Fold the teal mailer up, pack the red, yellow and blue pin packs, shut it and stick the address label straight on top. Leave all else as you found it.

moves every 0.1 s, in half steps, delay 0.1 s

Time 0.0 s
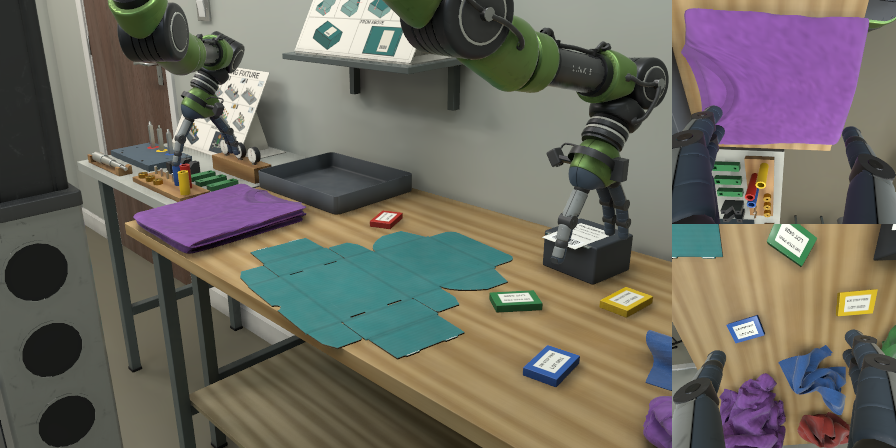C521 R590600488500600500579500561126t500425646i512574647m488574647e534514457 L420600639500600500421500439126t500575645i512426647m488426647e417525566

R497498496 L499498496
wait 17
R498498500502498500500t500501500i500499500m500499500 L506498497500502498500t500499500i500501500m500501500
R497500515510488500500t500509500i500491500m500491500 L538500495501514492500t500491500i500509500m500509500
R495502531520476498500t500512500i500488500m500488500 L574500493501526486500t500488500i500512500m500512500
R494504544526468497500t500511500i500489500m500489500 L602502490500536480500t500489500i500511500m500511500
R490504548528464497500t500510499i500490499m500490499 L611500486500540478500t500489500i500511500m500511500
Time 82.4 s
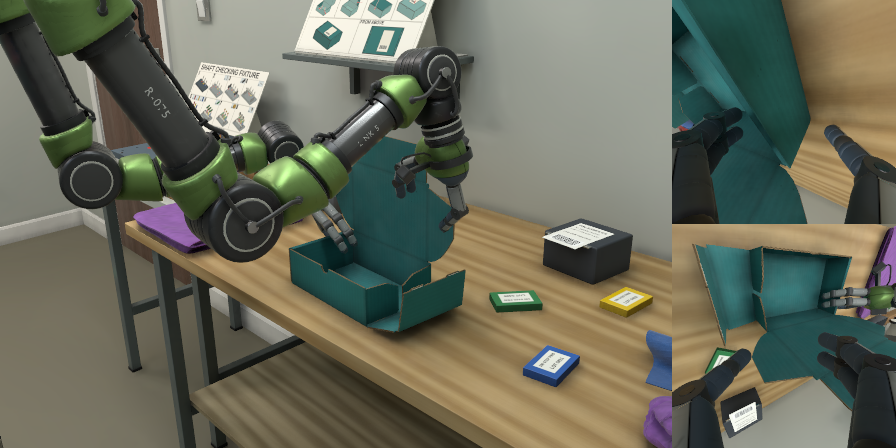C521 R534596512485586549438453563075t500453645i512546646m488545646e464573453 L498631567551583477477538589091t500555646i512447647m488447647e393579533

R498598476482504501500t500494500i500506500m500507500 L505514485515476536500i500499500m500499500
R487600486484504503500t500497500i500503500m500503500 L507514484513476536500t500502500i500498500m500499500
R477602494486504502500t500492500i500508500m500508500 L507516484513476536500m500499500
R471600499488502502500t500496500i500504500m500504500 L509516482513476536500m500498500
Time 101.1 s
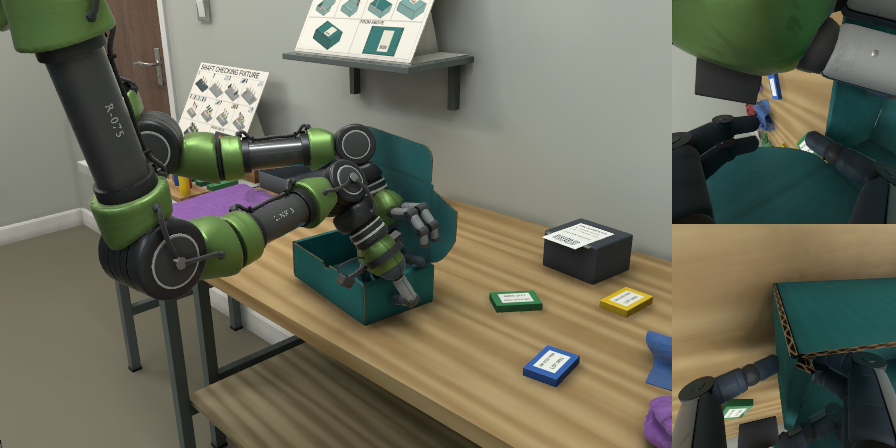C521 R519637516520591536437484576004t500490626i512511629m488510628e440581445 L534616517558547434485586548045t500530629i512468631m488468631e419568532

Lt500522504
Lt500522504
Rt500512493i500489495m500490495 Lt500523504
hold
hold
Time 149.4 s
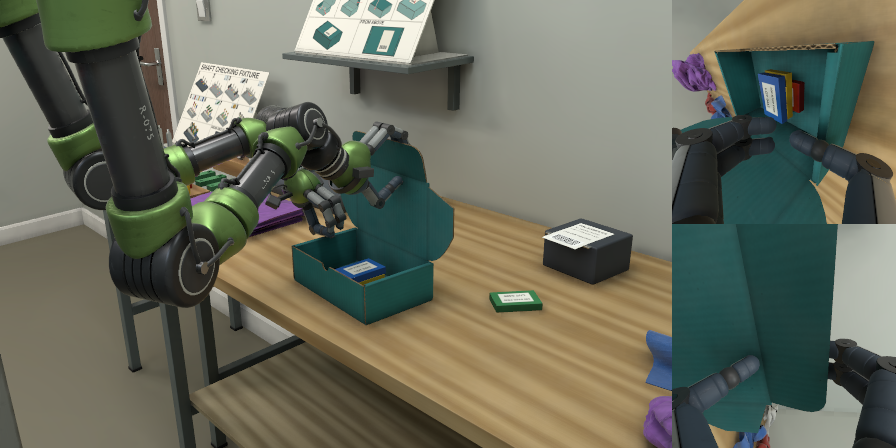C521 R526583545582504558503400502048t500467628i512533631m488533631e443582436 L495621558553569450472570566014t500514628i512484630m488484630e396580530

R490514490528500461500t500499502i500499499 Lt500508505
R490518490528500461500 Lt500509505
R490522490528500461500t500497502m500498500
R490530492528500463500i500498499 Lt500509504
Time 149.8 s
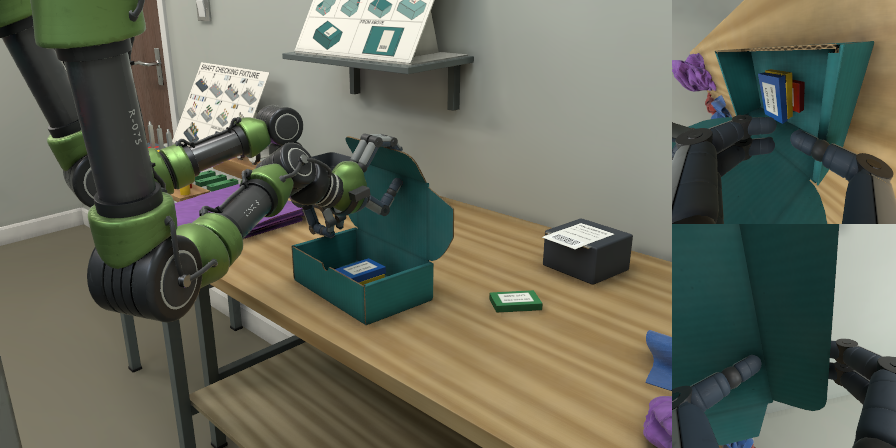C521 R524584543580480556483402488047t500469629i512533631m488534631e441583432 L495621558553569451472569566014t500515629i512484630m488484630e396580530

R488540492525498467500t500495502m500497499 Lt500509504
R486552492513498483500i500497499 Lt500509504
R486560492500498500500m500496499 Lt500509504
R493564493487500517500t500496501i500496499 Lt500509504
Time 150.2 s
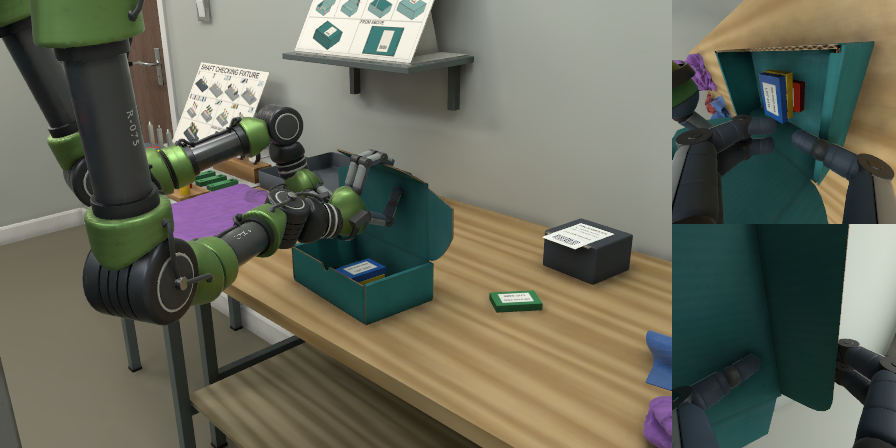C521 R522589542574458552466409475050t500467630i512534631m488534631e441583431 L495621557553569451472569567015t500516629i512484630m488484630e396580530

R499564494482500524500t500499500i500495498m500495498 L500512498496500499500
R502548498485500521500t500501499 Lt500509504
Rt500502499i500494498m500494498
Rt500502499 Lt500510504
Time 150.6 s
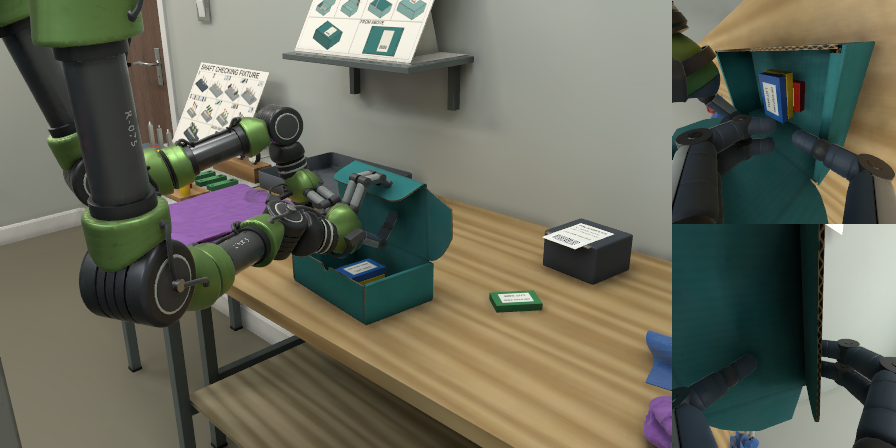C521 R520599541578470555475405482052t500465631i512534630m488534631e440583429 L495621557553569451472569566016t500517629i512484630m488484630e396580530

hold
Rm500495499
Ri500495500m500495499
R504500499500502498500
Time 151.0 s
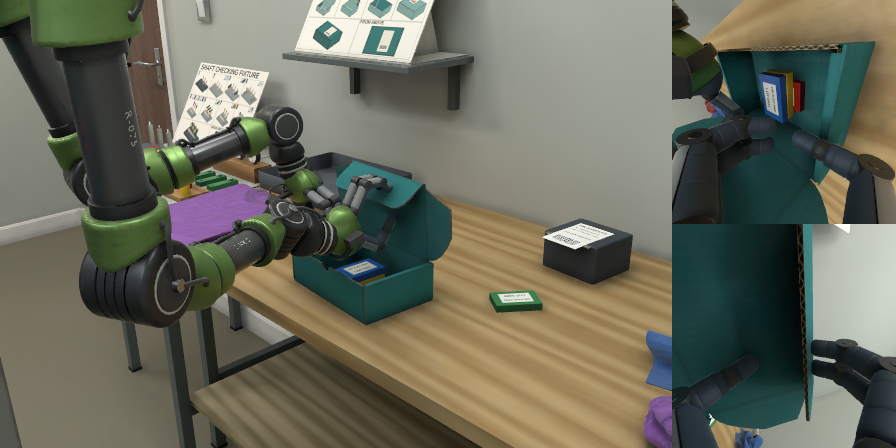C521 R521600541578472556477404483049t500467630i512532630m488533631e440583429 L495621557553569451472569566016t500517629i512484630m488484630e396580530

R504482499508502488500m500495499 Lt500510504
R504460501515502479500
R509440505515500479500
R514430508510500486500i500498499
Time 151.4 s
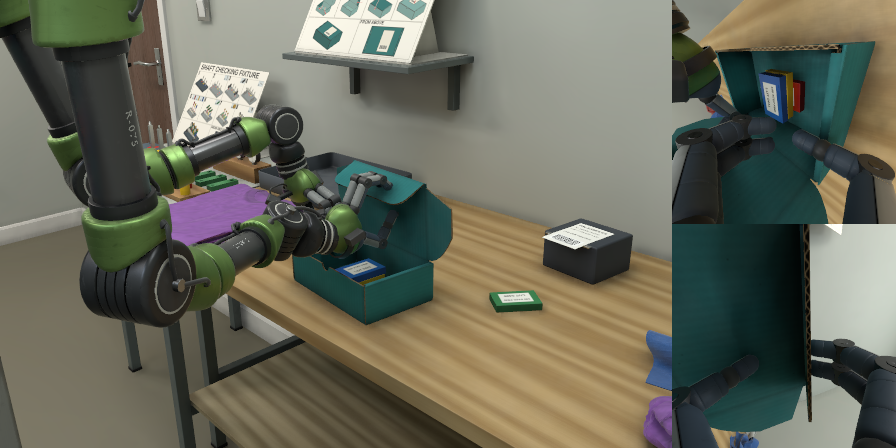C521 R521595541576463554470407478046t500467630i512530631m488530630e440583430 L495621557553569451472569566016t500517629i512484630m488484630e396580530

R518434507496502503500m500499499
R511446504487502519500i500502500m500501500 L500508498t500511504
R488456492485500519500i500503501m500503501 L500496498
R461460476i500503501m500504501 L499480496
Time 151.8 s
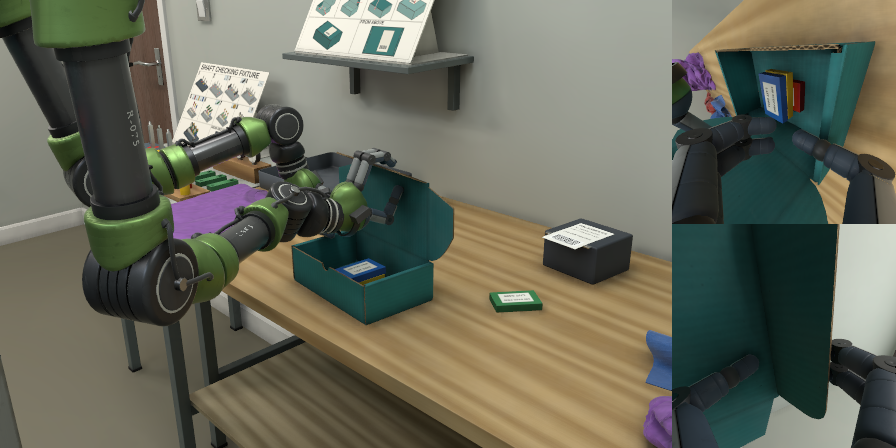C521 R523586542576464554471407479045t500467630i512528630m488528630e440583430 L495621557553569451472569566016t500517629i512484630m488484630e396580530

R447458465497500505500 L497466496
R444458457501500504500t500504500i500496500m500496500 L496456499496498499500t500503501
R461474450506502513500t500505500i500495500 L489458506486490500500t500494498
R482496446512504524500t500505500i500495500 L484468515476482502500t500491497
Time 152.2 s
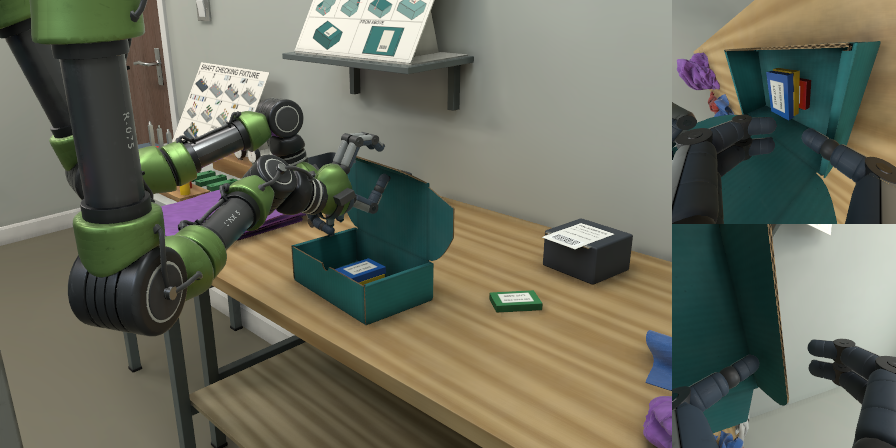C521 R515578537578472555477404483044t500468630i512529631m488530630e437583421 L495615557554568450471571565026t500527633i512484630m488484630e396580530

R502510445514504534500i500499500m500499500 L480478524466476504500t500492497
R511516449513500538500t500504498i500497499m500497499 L481482528463472507500i500499500m500499500
R516516452511496541500t500503500i500498500m500497500 L481484528463472507500
R519516456511494541500t500504498i500497499 L483486527463472507500
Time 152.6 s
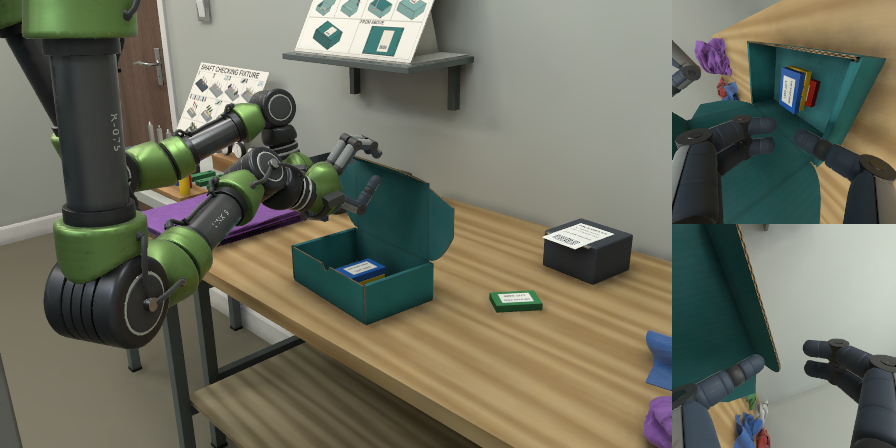C521 R515580528583484553496403476035t500473629i512526630m488526630e433582414 L492611561560559446461580545017t500518630i512484630m488484631e396579533

R519516460509492541500t500501501i500499501 L483488527462474505500
R522516464509490541500 L485490529462474505500t500501500
R525516469507486539500t500499501 L487492531462474505500
R528514473507484539500 L489496530461474507500i500499500m500499500
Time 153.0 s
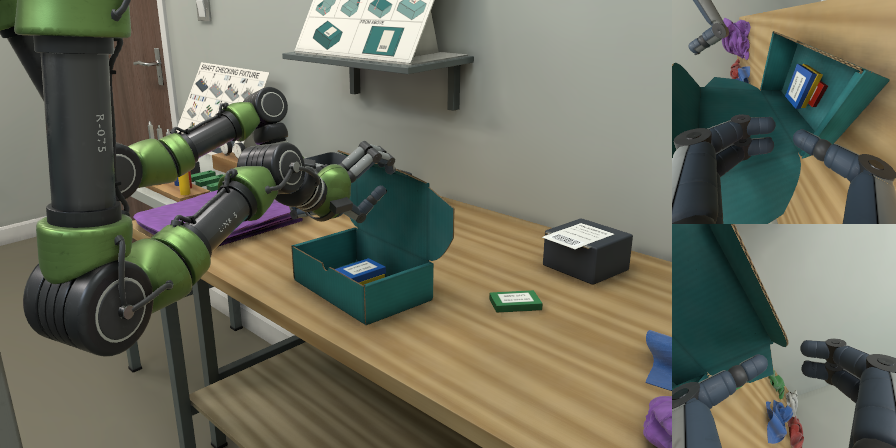C521 R518583522583499556518406472032t500475629i512524631m488524630e430581413 L489609566566550444454586522018t500518630i512483630m488483631e396578536

R528512475507482539500 L491496530461474507500
R529512479507482537500i500500499 L493498530461476507500
R529514481507480537500 L495498529462476505500
R531514482506478535500 L497498527460476505500t500501500i500499500m500499500
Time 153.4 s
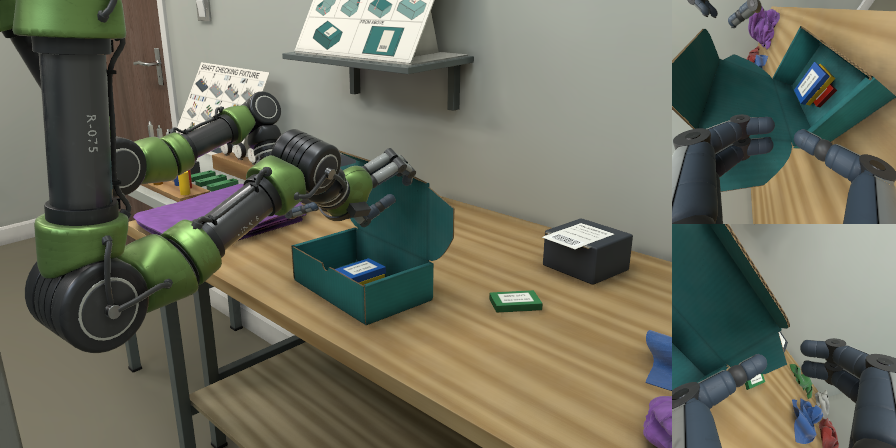C521 R524587517574518565545416471032t500474630i512524631m488524630e430582419 L488608572574538445449585491019t500519630i512482630m488482631e397577541

R532514486506476535500 L497500527461474507500
R532512488506476535500 L499500527461476507500t500501500i500499500m500499500
R533514490508476535500 L501500526461476507500i500499500m500499500
R535514492508476535500 L503500526461476507500t500502500i500498500m500498500
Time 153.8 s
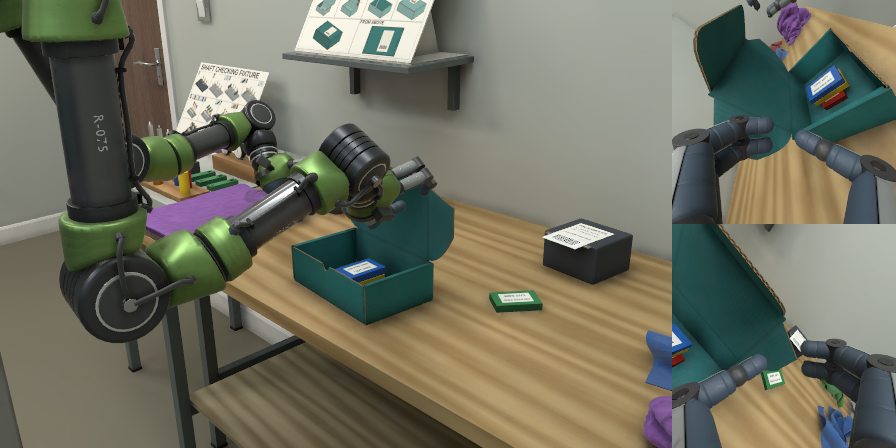C521 R529590515559529575566429476032t500474630i512524630m488524630e438583426 L488608577581528448449578464021t500520630i512481631m488482631e398576545

R535514492510476535500 L504500524461476507500i500499500
R533514494510476535500 L506498521461478507500i500498500
R532514496510476533500 L505498519461478507500i500499500m500499500
R532514498512476532500 L507496517459478507500t500501500i500498500m500499500
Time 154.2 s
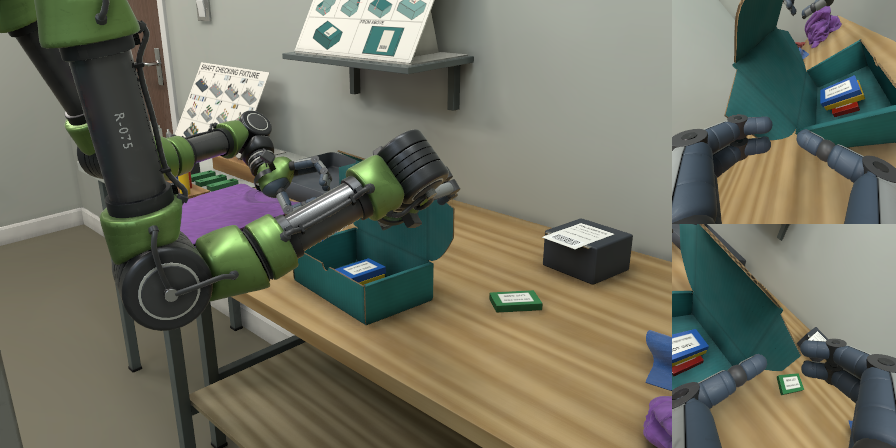C521 R534592515543534584580443482033t500474630i512524630m488524630e447582431 L489608581586521453452566442024t500521630i512480631m488480631e398575548

R531516501514476534500 L509494515459478507500i500499500m500499500
R529516503516478534500 L510492512459478509500t500502500i500498500m500498500
R527516503516480534500 L512490508459478509500
R523516506518482533500 L511486504459480511500t500502500i500498500m500498500
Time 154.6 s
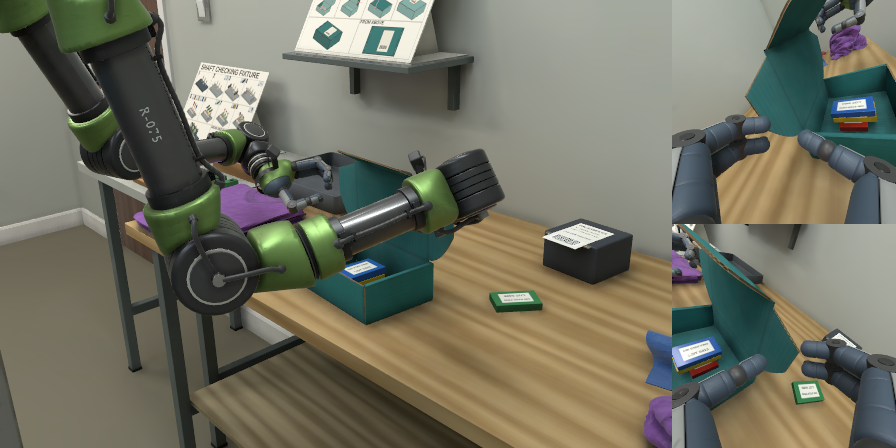C521 R540596515521533592593464492033t500474630i512524630m488524630e464579435 L491607584591515462459544420028t500523630i512478631m488478631e398574550

R518518507522486533500 L512482498459480511500
R512518508524490532500 L513478494459480511500t500502500i500498500m500498500
R501520508528498532500 L514472487459480511500
R494518509527504528500 L514470485461482511500
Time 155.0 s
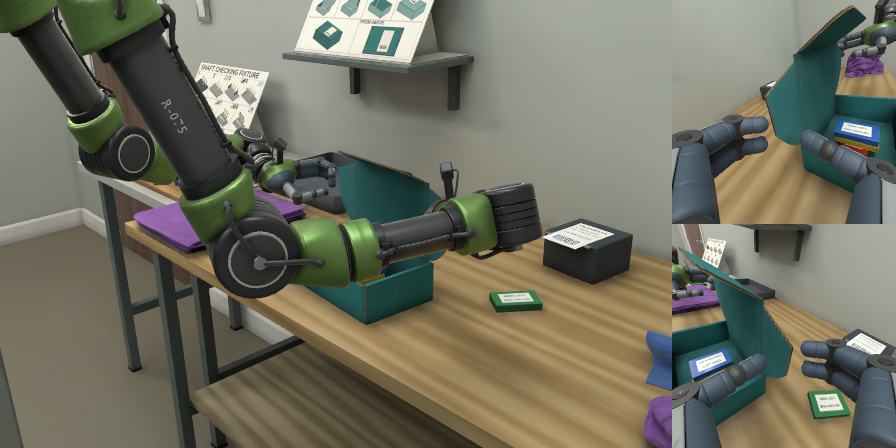C521 R543599517507524597599484496033t500474630i512524630m488524630e474576437 L494604584594513470468520408032t500525630i512476631m488477631e397575548

R489514506522504519500 L508476486473488509500
R492506503
hold
hold
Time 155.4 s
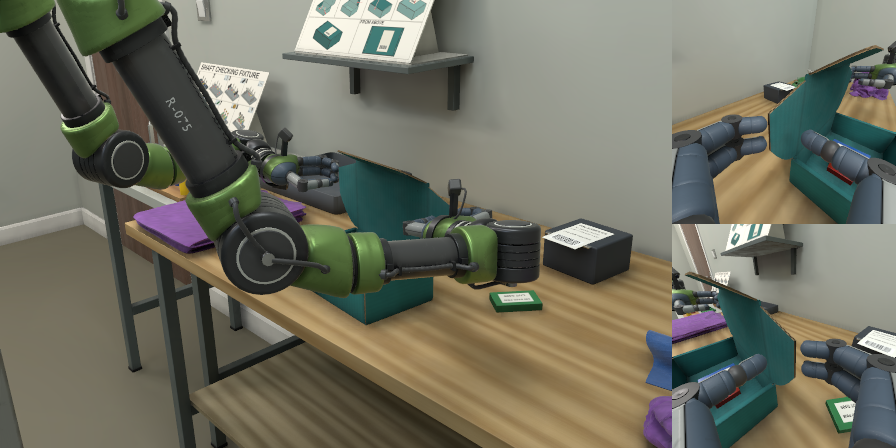C521 R542601518507513599600495493033t500474630i512524630m488524630e474576437 L496601583596514474473505404033t500525630i512476631m488476631e396576546

hold
hold
hold
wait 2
L498498500
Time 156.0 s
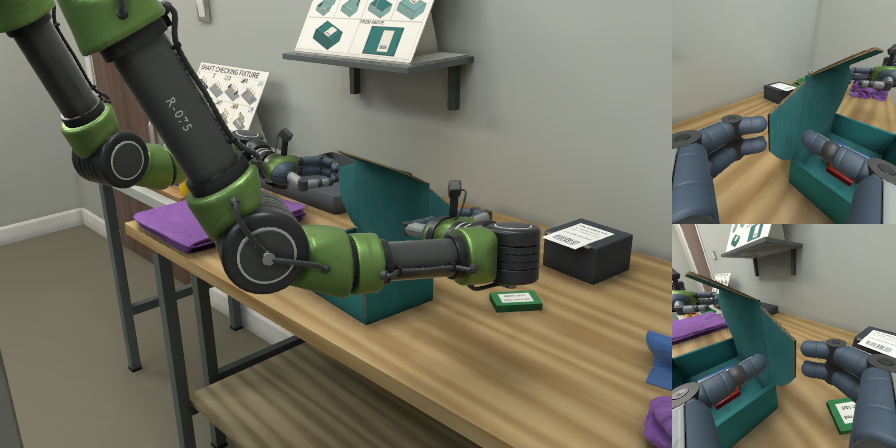C521 R542601518507513599600495493033t500474630i512524630m488524630e474576437 L496601583596514474473505404033t500525630i512476631m488476631e396576546

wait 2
R508498509500504500500 L511500506500496500500
R516500520498508498500 L526500508502494500500
R508500533498514498500 L534500496502486502500
R491502540495520497500 L533502480505480503500
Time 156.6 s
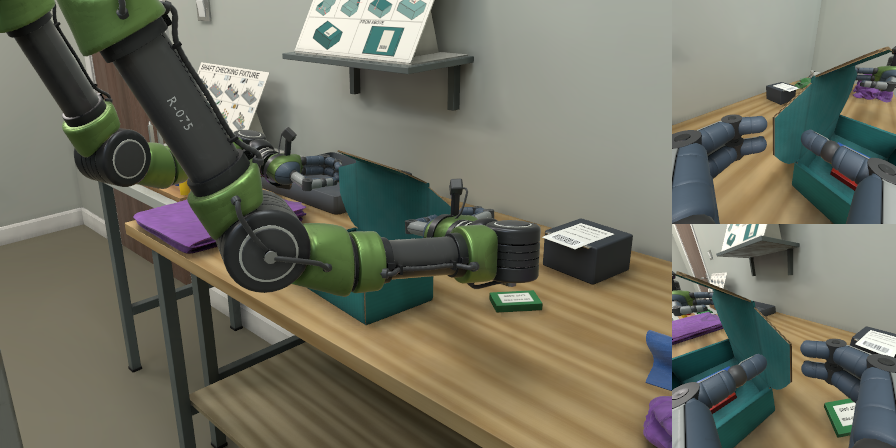C521 R544601521511514598599495489033t500474630i512524630m488524630e474575438 L499601584597514478477506403033t500525630i512475631m488476631e397576546

R475500543495526497500 L530500464505474503500
R470498538495530497500 L527498459505470503500
R474498527495536495500 L517498469505466503500
R484500513495540495500 L507500482507460503500
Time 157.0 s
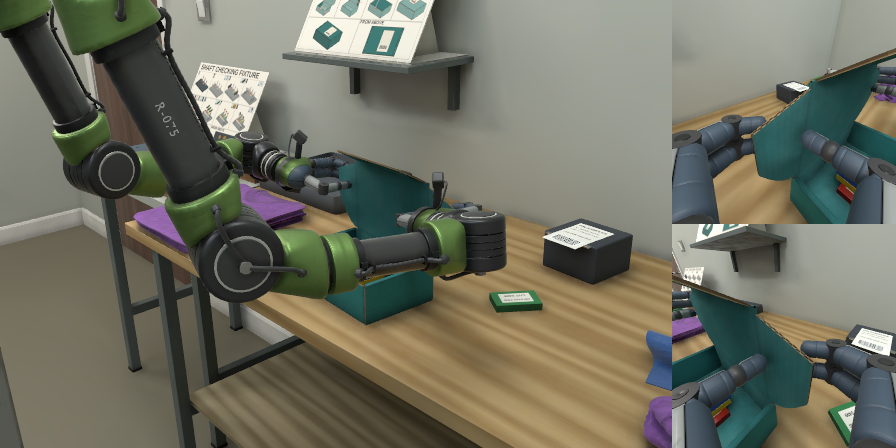C521 R540601528528517595596492473033t500474630i512524630m488524630e463579437 L504601578598517495493508401033t500526630i512475631m488476631e392579536

R492502503493542495500 L501502492507458505500
R496500501493544495500 L499500494509456505500
R494500499493544493500 L497500494509456505500
R491500497493544493500 L495500493509456505500
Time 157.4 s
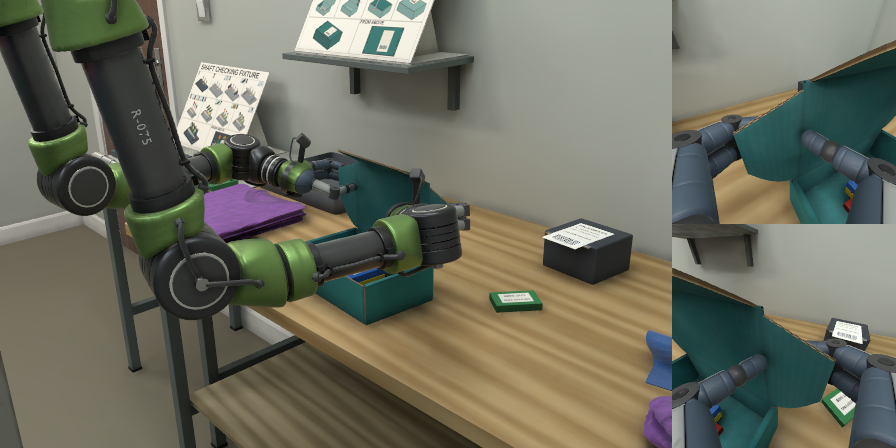C521 R540602529549519585587488453032t500474629i512524630m488524630e453582434 L505602578597519517515512402033t500526630i512475631m488476631e386582528

R489500496493544493500 L492500491507456505500
R489500498493544493500 L492500489507456505500m500500499
R487500498493544493500 L494500489509456505500
R488502500493544493500i500500501 L496502487509458505500
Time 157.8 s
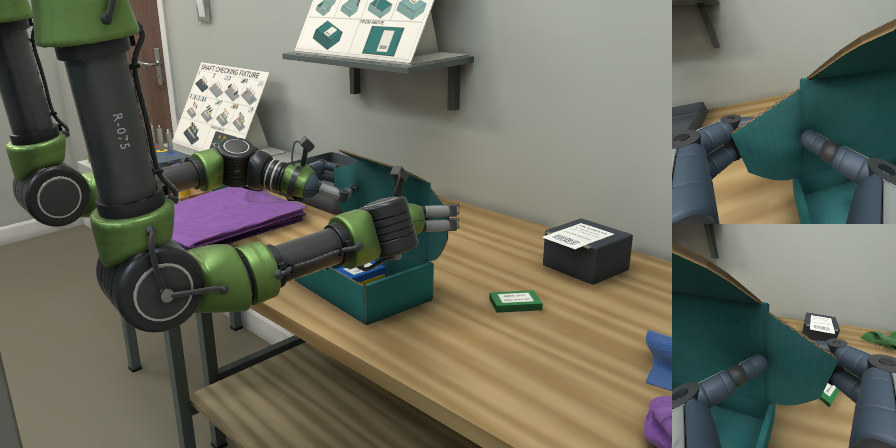C521 R539602528572521566569482430033t500475629i512525630m488525631e441583428 L504602577586521546542518411034t500525630i512474631m488475631e377583518

R486502502493544493500 L497502484509458506500t500500499m500501499
R484502503491544494500t500499501i500499500 L497502482509456506500i500502499
R481502507491542494500i500498499 L498502480509458506500
R479500510493540495500i500497499 L500502478509460505500i500504499m500502499
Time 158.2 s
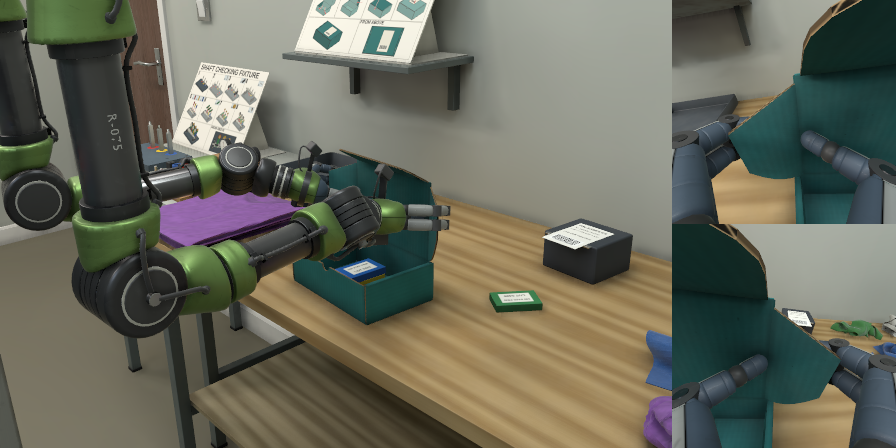C521 R538603527586521547551476418034t500475629i512527631m488525631e438583426 L503603576573521565560524424035t500525629i512473631m488474631e374583516

R478498512499538496500t500499501i500496499 L504500477504462499500
R478496516506534499500t500502500i500498499 L508496474499466494500t500498500i500502499m500501499
R478494514514518501500t500503499i500498499m500498499 L506494475492482487500t500499500m500502499
R479494508519498507500t500505497i500496498m500496498 L500494478487502484500t500496499i500503499m500504499
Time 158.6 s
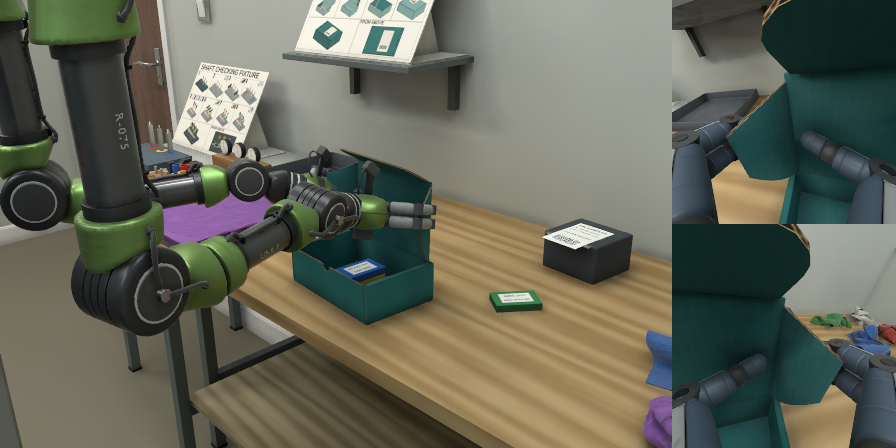C521 R534603529594520527532477408034t500476630i512527631m488526631e438583426 L504603572557520579576523439033t500524629i512473631m488474631e374583517

R483494497520486509500t500506497i500494498m500494498 L493494483487514484500t500495498i500505498m500505498
R486494492516484507500t500504498i500495498 L490494490489516486500
R490494492513486506500 L489494494490514490500
R493494495513488504500m500497499 L491494495490512490500m500503499
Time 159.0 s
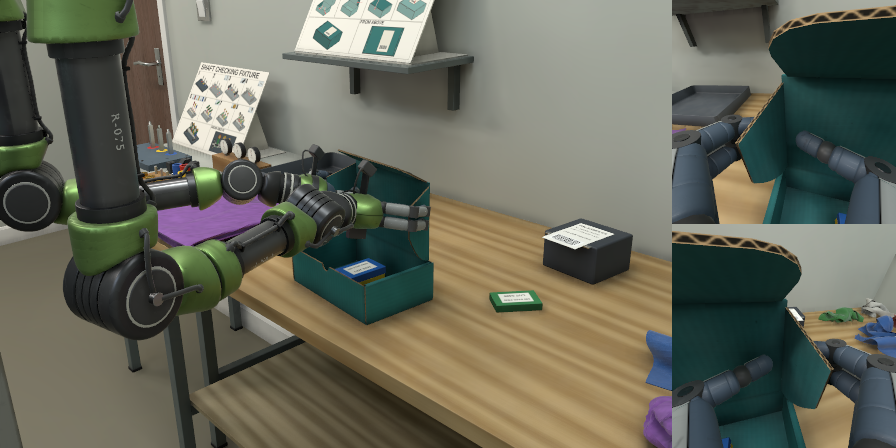C521 R532602529591521536539487409025t500481627i512524630m488523630e437583424 L503602570565520574573513433027t500520627i512476630m488477630e371583516

R495496495511490504500 L493496497490510492500
R495496495511490504500 L493496495492510491500
R493496495509490505500 L493496495493510493500
R493496495507490505500 L493496495495510495500
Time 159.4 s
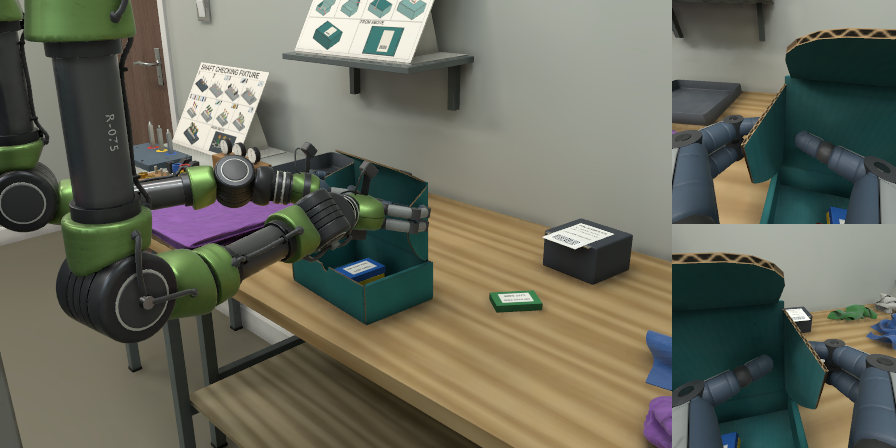C521 R531601528587521544546495411025t500481627i512523629m488523630e435583422 L502602570571521567568504427025t500519627i512477629m488477630e369583515

R493498495505490503500 L495496495497510496500
R493498497504488501500t500501500i500499500m500497499 L495498497497510496500i500502499m500503499
Rt500504499i500496499m500494498 L497498496498508498500t500497499i500504499m500506499
hold
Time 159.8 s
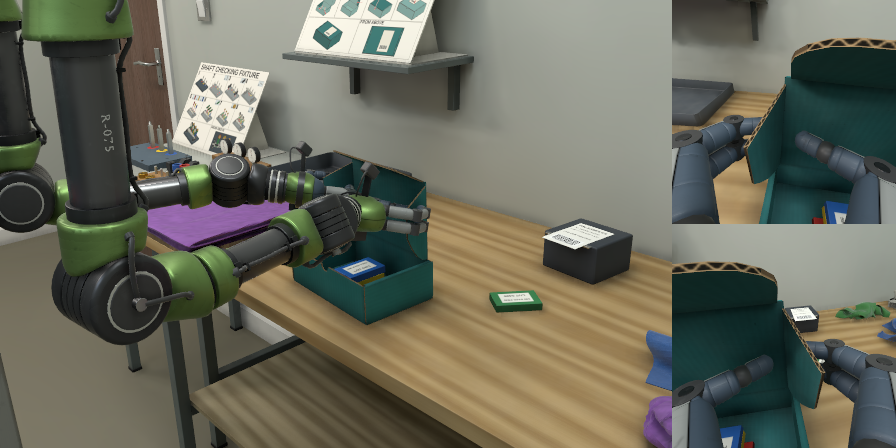C521 R530601528584520550551498414023t500482627i512522629m488522630e434583422 L501601569575521563564502423024t500519627i512478629m488478630e368583514

Rt500503499i500496499m500494498 Lt500497499i500504500
Rt500502500i500497500m500495499 Lt500498500i500503500m500505499
Ri500497500m500495499 L498498498i500503500
R498498498t500501500 Lt500498500m500504499
